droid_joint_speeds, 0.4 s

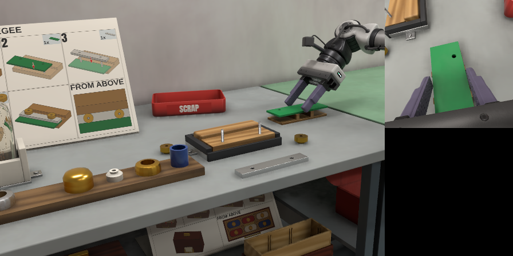R joints 53 69 -83 80 -66 83 -80, 774 33 836, -16 71 -68, 97 22 0, 55. Torso joints 629. Base. Camera -200 514 1128, 93 -20 -31, -22 -97 -5

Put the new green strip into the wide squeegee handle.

[0.00, 0.04, 0.03, 0.03, 0.03, 0.02, 0.05, 0.62, 0.000, 0.000, 0.000, 0.000]
